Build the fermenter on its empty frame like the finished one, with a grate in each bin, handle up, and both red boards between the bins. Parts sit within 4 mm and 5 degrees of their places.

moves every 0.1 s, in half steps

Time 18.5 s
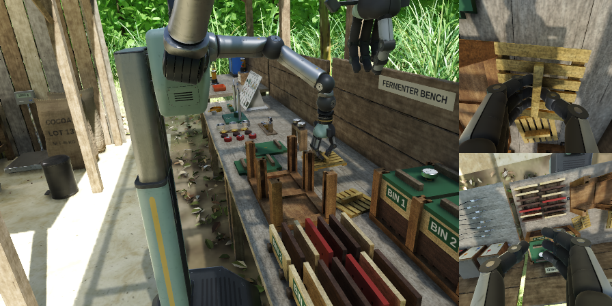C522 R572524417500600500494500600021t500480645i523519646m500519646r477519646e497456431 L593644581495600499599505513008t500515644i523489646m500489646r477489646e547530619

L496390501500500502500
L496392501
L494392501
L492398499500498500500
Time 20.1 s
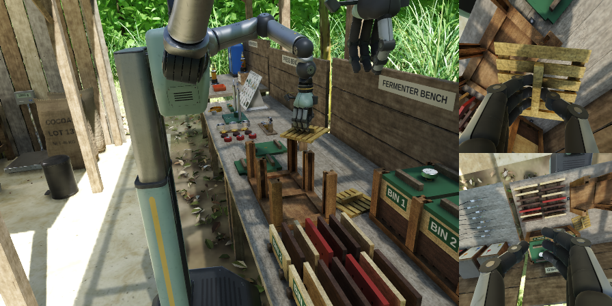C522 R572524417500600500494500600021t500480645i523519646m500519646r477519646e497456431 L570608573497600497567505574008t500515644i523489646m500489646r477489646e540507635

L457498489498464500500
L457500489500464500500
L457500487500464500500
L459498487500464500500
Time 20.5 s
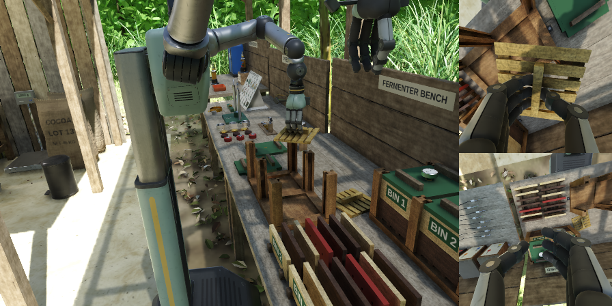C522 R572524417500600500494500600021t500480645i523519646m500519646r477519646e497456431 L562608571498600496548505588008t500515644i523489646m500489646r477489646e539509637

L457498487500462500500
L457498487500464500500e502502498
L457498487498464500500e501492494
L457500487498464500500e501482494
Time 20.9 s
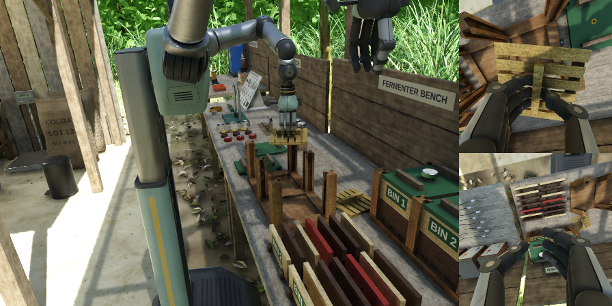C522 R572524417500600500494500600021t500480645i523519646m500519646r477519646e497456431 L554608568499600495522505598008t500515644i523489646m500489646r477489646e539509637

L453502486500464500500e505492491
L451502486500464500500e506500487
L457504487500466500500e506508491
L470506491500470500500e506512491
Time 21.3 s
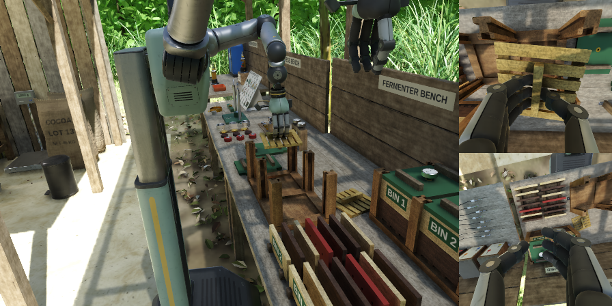C522 R572524417500600500494500600021t500480645i523519646m500519646r477519646e497456431 L543609564501600496493504600008t500515644i523489646m500489646r477489646e540508634

L481510495500478500500e506512497
L487510498498488500500t500472485i500517492m500517492r500517492
L492506501500494500500
hold
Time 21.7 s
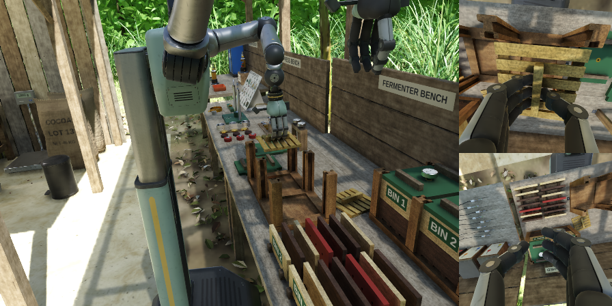C522 R572524417500600500494500600021t500480645i523519646m500519646r477519646e497456432 L541611564501600496483504599008t500515644i523489646m500489646r477489646e541511633

L496500501
hold
hold
L498498502
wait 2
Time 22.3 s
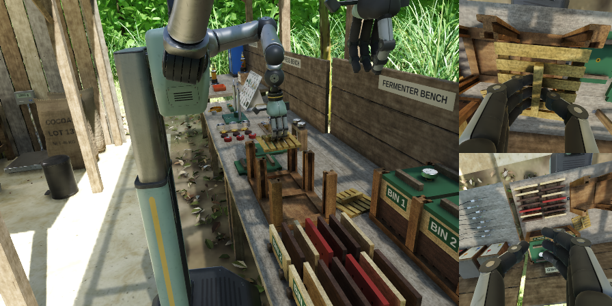C522 R572524417500600500494500600021t500480645i523519646m500519646r477519646e497456431 L541611563501600496484504599008t500515644i523489646m500489646r477489646e541511633

L496508503496500499500
L497518505491500497500
L497528507492502499500
L499536504
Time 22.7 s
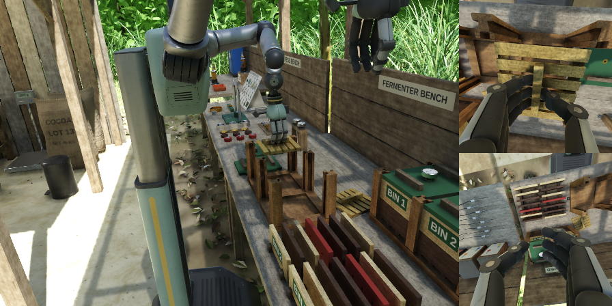C522 R572524417500600500494500600021t500480645i523519646m500519646r477519646e497456431 L541616564501600491484509598008t500515644i523489646m500489646r477489646e540514637

L500560502498500498500
L500582500e505554493
L498600500e506564487
L498606500e503570485
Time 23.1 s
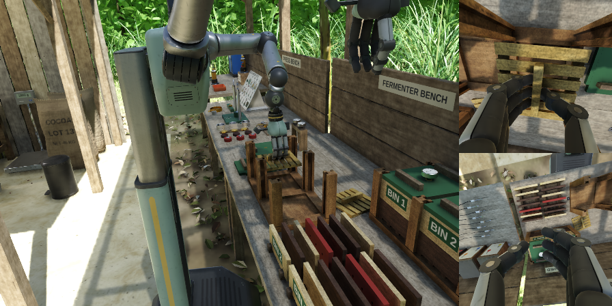C522 R572524417500600500494500600021t500480645i523519646m500519646r477519646e497456431 L541635564501600491484509598008t500515644i523489646m500489646r477489646e541526635

L498602502e500568486
L498592502
L498570502
L498544500
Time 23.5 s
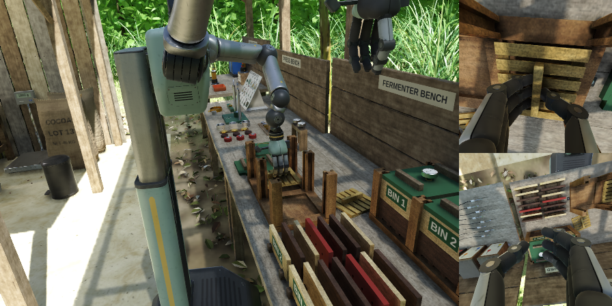C522 R572524417500600500494500600021t500480645i523519646m500519646r477519646e497456431 L542653564502600491484509598008t500515644i523489646m500489646r477489646e541539632

L498520502
L498506502
L498500502
hold
hold
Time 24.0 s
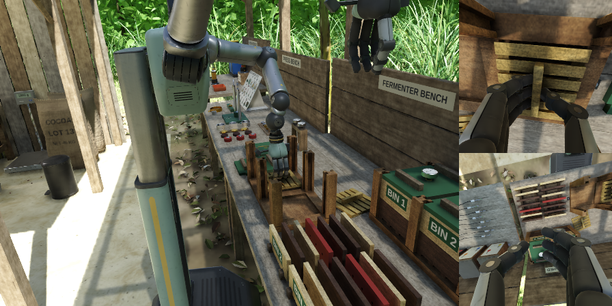C522 R572524417500600500494500600021t500480645i523519646m500519646r477519646e497456431 L542655564502600491484510598008t500515644i523489646m500489646r477489646e540541632

L496502501500500502500
L494508501
L494514501
L496516501
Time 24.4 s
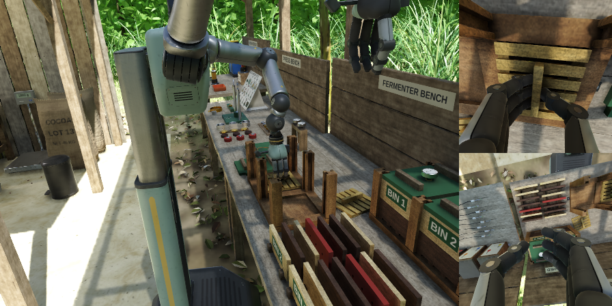C522 R572524417500600500494500600021t500480645i523519646m500519646r477519646e497456431 L541657564501600491484509598008t500515644i523489646m500489646r477489646e540543631

L498516500
L498514500
L498508500
hold
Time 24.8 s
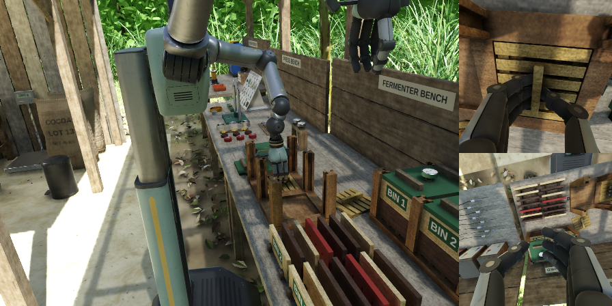C522 R572524417500600500494500600021t500480645i523519646m500519646r477519646e497456431 L541660563501600491484509598007t500515644i523490646m500490646r477489646e540545631

hold
Lt500486494i500509496m500509496r500509496
L498500502t500501500i500501500m500501500r500501500
Li500499500m500499500r500499500
hold
Lt500500499i500499500m500499500r500499500
L498496502i500499500m500499500r500499500
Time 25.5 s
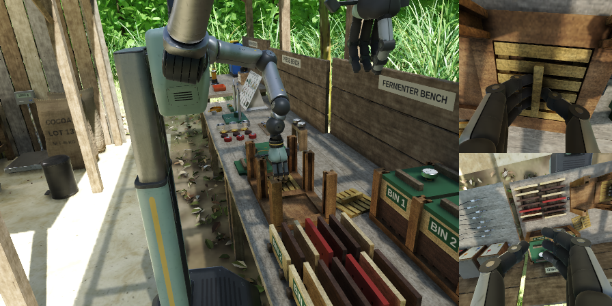C522 R572524417500600500494500600021t500480645i523519646m500519646r477519646e497456431 L541660563501600491484509598012t500517644i523488647m500488647r477488647e540545631

L498480502t500505500i500495500m500495500r500495500
L498458502t500507501i500492500m500492500r500492500e505470507
L498432500i500493500m500493500r500493500e508452511
L496410503t500503501i500496500m500496500r500496500e506442513
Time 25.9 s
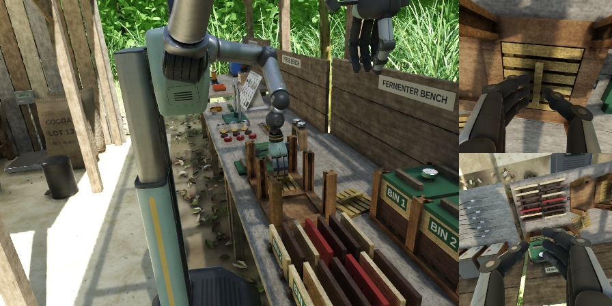C522 R572524417500600500494500600021t500480645i523519646m500519646r477519646e497456431 L541654564501600491484509598021t500521644i523483647m500483647r477483647e541539632

L496398503t500500501e504434513
L498392502t500498500
L498390500
L497394505t500499500
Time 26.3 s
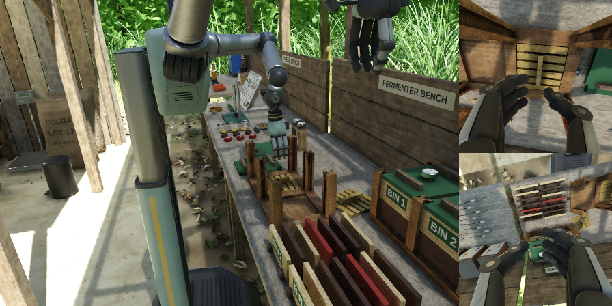C522 R572524417500600500494500600021t500480645i523519646m500519646r477519646e497456431 L541629564501600491484510598024t500522645i523480647m500480647r477480647e541524636

L498406513e489434518
L498422525500504502500
L499448539502518500500
L499472549502530500500
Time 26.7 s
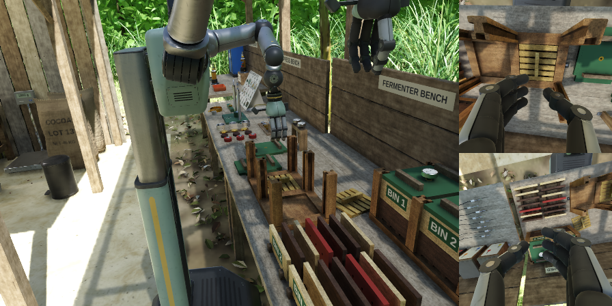C522 R572524417500600500494500600021t500480645i523519646m500519646r477519646e497456432 L541612568501600491490509599024t500522645i523480647m500480647r477480647e537512642

L499488561502536500500
L500496569502536498500
L499500573502536498500
L497500574502536498500e453494553
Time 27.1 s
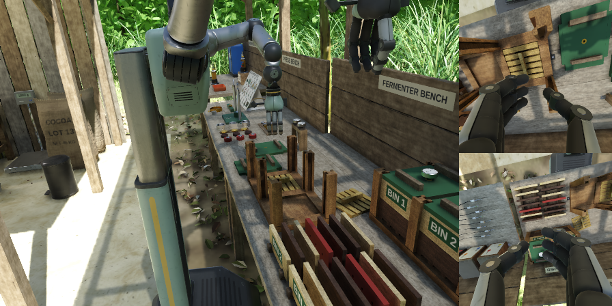C522 R572524417500600500494500600021t500480645i523519646m500519646r477519646e497456431 L541611582500600492517508598024t500522645i523480647m500480647r477480647e528511654

L497500574502536498500e451492547
L499500573502538498500
L499500573502538500500
L499500573502536500500
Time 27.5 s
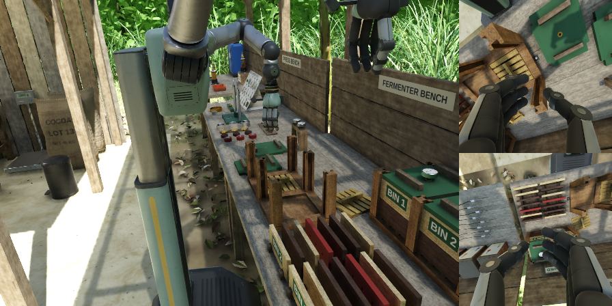C522 R572524417500600500494500600021t500480645i523519646m500519646r477519646e497456431 L541611598499600492544507590024t500522645i523480647m500480647r477480647e516510665

L498502571502536498500
L498502571504538497500
L499504573504536497500
L499504573504536497500
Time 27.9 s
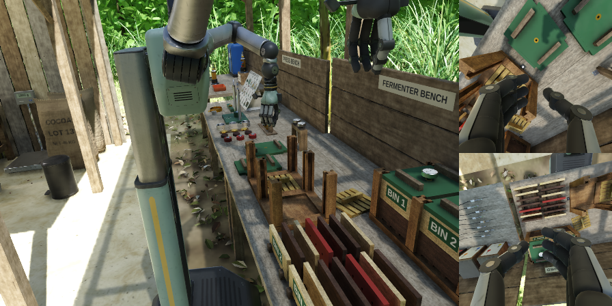C522 R572524417500600500494500600021t500480645i523519646m500519646r477519646e497456431 L542612614498600494566506575024t500522645i523480647m500480647r477480647e505512674

L498506571504536497500e457502522
L498506571504538499500
L498506571504538499500
L496508572504536497500
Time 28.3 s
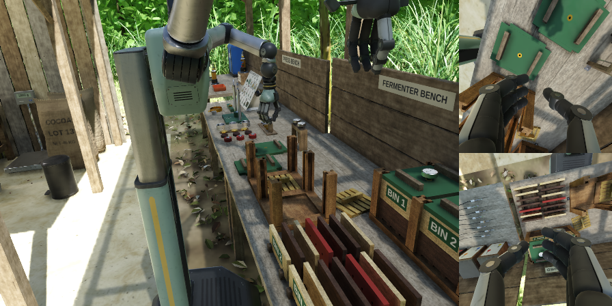C522 R572524417500600500494500600021t500480645i523519646m500519646r477519646e497456431 L542613629498600496585504553024t500522645i523480647m500480647r477480647e495514679

L498510571504536497500
L498510569504536499500
L497508565504536499500
L497508562504532497500
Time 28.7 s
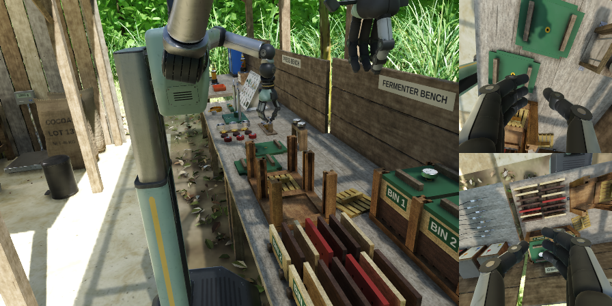C522 R572524417500600500494500600021t500480645i523519646m500519646r477519646e497456431 L542615643498600498595502532024t500522645i523480647m500480647r477480647e486517682

L498506547504524497500
L499502529502516498500
L498500513502508500500
hold
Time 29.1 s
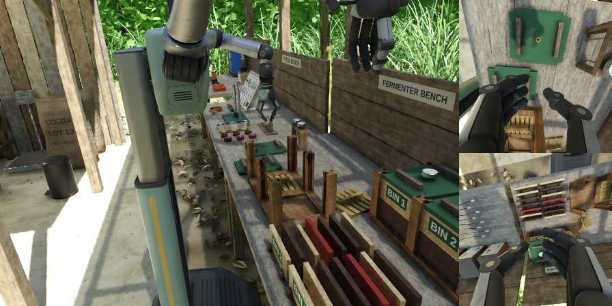C522 R572524417500600500494500600021t500480645i523519646m500519646r477519646e498456431 L542617652500600499599500517024t500522645i523480647m500480647r477480647e482518683

hold
hold
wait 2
L498498498
L499498496
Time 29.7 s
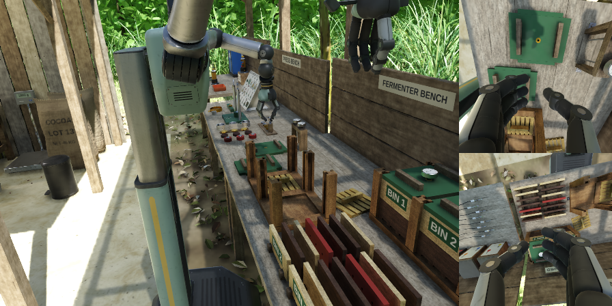C522 R572524417500600500494500600021t500480645i523519646m500519646r477519646e498456431 L542617652499600500599500516024t500522645i523480647m500480647r477480647e482518683

hold
hold
hold
hold
R496500499502502500500
